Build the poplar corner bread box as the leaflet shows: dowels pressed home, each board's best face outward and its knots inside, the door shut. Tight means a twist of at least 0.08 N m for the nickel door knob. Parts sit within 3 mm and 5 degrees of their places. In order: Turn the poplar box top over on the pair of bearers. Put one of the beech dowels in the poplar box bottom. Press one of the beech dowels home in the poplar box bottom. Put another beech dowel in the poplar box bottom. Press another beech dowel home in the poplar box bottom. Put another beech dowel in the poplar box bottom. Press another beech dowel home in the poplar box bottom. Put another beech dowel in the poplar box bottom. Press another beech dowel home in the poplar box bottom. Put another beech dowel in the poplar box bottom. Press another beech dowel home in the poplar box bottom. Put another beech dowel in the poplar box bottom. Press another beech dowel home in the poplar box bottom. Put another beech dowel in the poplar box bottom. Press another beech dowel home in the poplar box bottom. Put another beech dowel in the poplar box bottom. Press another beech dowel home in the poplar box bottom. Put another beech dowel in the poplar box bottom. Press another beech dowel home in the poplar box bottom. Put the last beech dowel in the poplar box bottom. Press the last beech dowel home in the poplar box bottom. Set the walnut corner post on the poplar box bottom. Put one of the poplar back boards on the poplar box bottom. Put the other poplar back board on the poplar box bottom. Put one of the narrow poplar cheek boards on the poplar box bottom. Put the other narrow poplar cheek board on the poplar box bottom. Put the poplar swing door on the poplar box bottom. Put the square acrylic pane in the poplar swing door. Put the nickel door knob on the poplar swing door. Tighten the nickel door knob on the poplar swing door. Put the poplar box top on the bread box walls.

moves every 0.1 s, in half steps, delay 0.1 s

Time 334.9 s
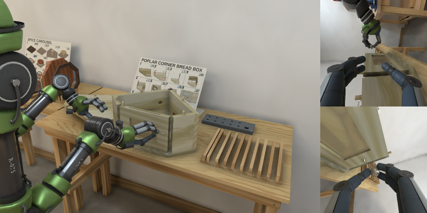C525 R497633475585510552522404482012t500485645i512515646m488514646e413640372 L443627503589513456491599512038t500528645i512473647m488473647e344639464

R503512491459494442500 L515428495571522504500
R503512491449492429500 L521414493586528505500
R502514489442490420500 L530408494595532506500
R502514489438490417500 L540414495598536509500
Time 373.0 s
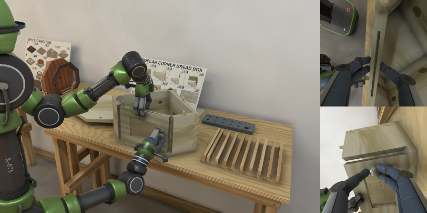C525 R504640481542502591491600502016t500481645i512515646m488515646e414640377 L486623500500600500541500591013t500517646i512487647m488487646e404608467

Rt500496500
hold
hold
hold
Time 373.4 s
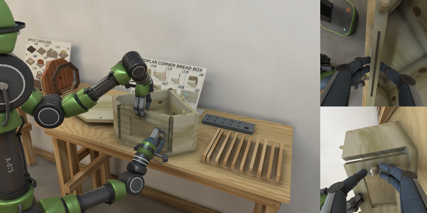C525 R504640481542502591492600502027t500477645i512522646m488522646e414640377 L486623500500600500541500591013t500517646i512487647m488487646e404608467

R497498499492500484500i500501500
R497498499482500458500t500499500
R499498498466498425500
R497498499452498394500
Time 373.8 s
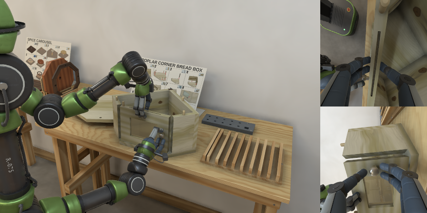C525 R504640481542502591504600497028t500477645i512522646m488522646e414640377 L486623500500600500541500591013t500517646i512487647m488487646e404608467

R498498501443496374500
R496500501437496363500
R496502501436496359500
R496502499435496357500
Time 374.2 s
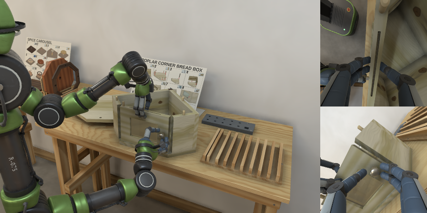C525 R504640481542501591563571470029t500476645i512522646m488522646e418641380 L486623500500600500541500591013t500517646i512487647m488487646e404608467

R496504499435496357500
R497502499433496356500
R497502499433496356500
R499502498433498356500
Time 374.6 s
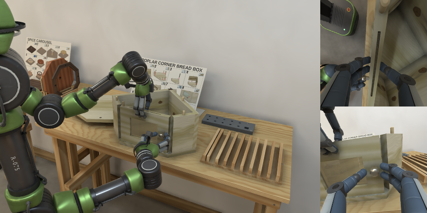C525 R504640481542501591591494458029t500476645i512522646m488522646e421640382 L486623500500600500541500591013t500517646i512487647m488487646e404608467

R499502498435498357500
R499500498435498357500
R499498498435498357500
R499498498433498356500
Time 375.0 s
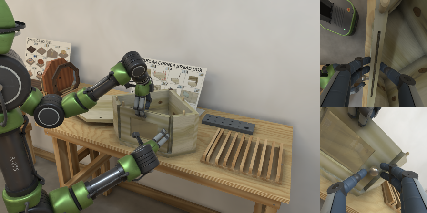C525 R504641481541501591548415479029t500476645i512522646m488522646e418641380 L486623500500600500541500591013t500517646i512487647m488487646e404608467

R499498498434498355500
R499496498434498355500
R499496496434498355500
R497496497434500355500
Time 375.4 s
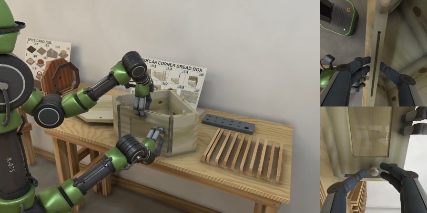C525 R505641481541501591482402510029t500476645i512522646m488522646e415640377 L486623500500600500541500591013t500517646i512487647m488487646e404608467

R496496499438498360500
R496496499442498372500
R494496500447498381500
R494496502454498395500
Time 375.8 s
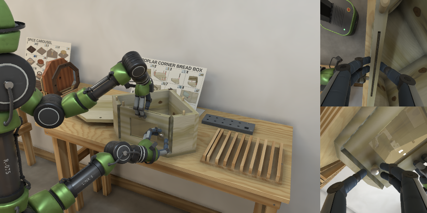C525 R505641481542502591423447536029t500476645i512522646m488522646e411640373 L486623500500600500541500591013t500517646i512487647m488487646e404608467

R492496503458498407500
R494498502462498413500
R496498501464498417500
R494498502464498419500
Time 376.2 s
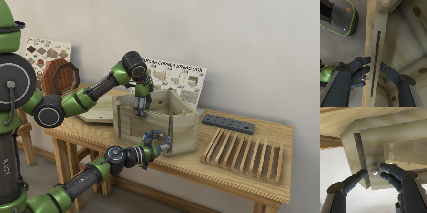C525 R505640481542501591409501542029t500476645i512522646m488522646e410640371 L486623500500600500541500591013t500517646i512487647m488487646e404608467

R494498502467498427500t500503500i500496500m500496500
R494498502476498449500
Rt500503500i500496500m500496500
Rt500503500i500496500m500496500
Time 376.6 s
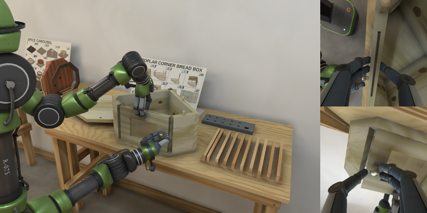C525 R505640481542502591416539538023t500478645i512519646m488519646e410640371 L486623500500600500541500591013t500517646i512487647m488487646e404608467

R496498499498500494500t500503500i500496500m500496500
Rt500503500i500496500m500496500
Rt500503500i500496500m500495500
Rt500503501i500496500m500495500
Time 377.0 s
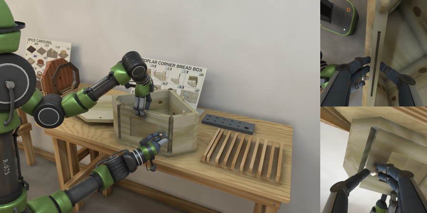C525 R504640481542502591417542537016t500482645i512515646m488516647e410640371 L486623500500600500541500591013t500517646i512487647m488487646e404608467

Rt500498501i500496500m500501500
Rt500501500i500499500m500498499
Rt500507497i500496498m500493497
Rt500513495i500492496m500489496
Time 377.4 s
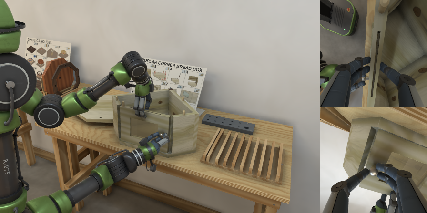C525 R504640481542502591417542537015t500482646i512514647m488515647e410640371 L486623500500600500541500591013t500517646i512487647m488487646e404608467

R498496501502500506500t500511495i500491496
R499498498510500524500
R499498498522502545500t500510496
R499498498530502564500
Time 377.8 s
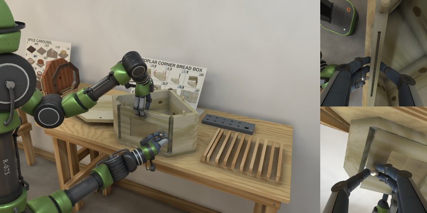C525 R504640481541502591415536538012t500484644i512512646m488513646e410640371 L486623500500600500541500591013t500517646i512487647m488487646e404608467

R497498499533502573500t500511496i500490497m500489496
R497498499535500579500t500512495i500489496m500487495
R498498501536500583500t500513494i500487495m500485494
R498500501539502592500t500513495
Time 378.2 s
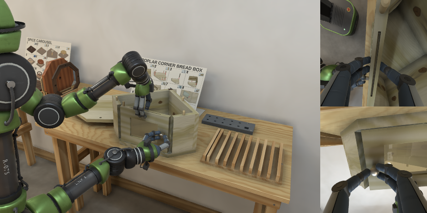C525 R505640481542501591409494542011t500485644i512513646m488514646e410640371 L486623500500600500541500591013t500517646i512487647m488487646e404608467

R496500501545502601500
R496500501551502614500
R494500502555500627500
R494498502561500638500
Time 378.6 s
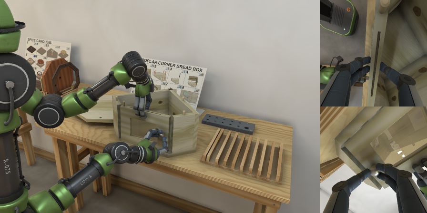C525 R505641481543501590429439534011t500485644i512513646m488514646e411640372 L486623499500600500541500591013t500517646i512487647m488487646e404608467

R494498502563500643500
R494496500566500645500
R494496500566500645500
R496496499566500645500
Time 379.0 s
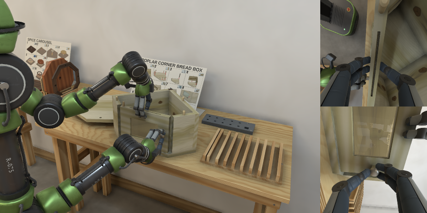C525 R504641481542501591503400500011t500485644i512513646m488514646e415640378 L486623499500600500541500591013t500517646i512487647m488487646e404608467

R496496499564500645500
R497496499564500645500
R497496499564500645500
R497496499566500645500
